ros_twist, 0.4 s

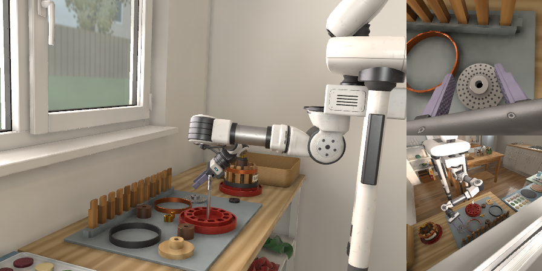R 731 -224 82, 67 24 -70, 34 -94 1, 58. Base. Camera 147 1206 494, 36 -92 -14, -93 -37 5

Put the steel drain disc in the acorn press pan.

twist: {linear: {x: 0.000, y: -0.001, z: -0.098}, angular: {x: 0.00, y: 0.00, z: 0.00}}
gripper: {position: 0.046}
cmd_vel: {linear: {x: 0.000, y: 0.000}, angular: {z: 0.000}}
